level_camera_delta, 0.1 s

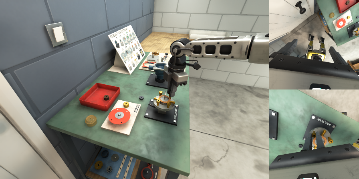R 169 357 466, 0 100 0, 30 0 -95, 14. L -267 3 163, 0 100 0, 91 0 42, 110. Base. Head -25 36. Camera 460, 0 59 81, 100 0 0

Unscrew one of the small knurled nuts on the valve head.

R500500500500440500495 L500500500 B500500500
